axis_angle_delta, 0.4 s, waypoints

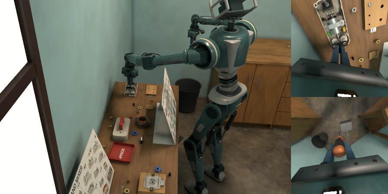R 499 -301 229, -1 -1 -100, -17 98 -1, 30. L 554 332 102, 1 0 -100, -98 -18 -1, 6. Base. Camera -844 1594 1275, 58 -59 -56, -70 -71 2

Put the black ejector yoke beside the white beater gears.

right position: 0.0 0.0 0.0; gripper: 0.0
left position: 0.1 -0.2 -0.3; rotation: -0.75 0.33 0.58 0.9; gripper: 0.0
base: 0.0 0.0 0.0
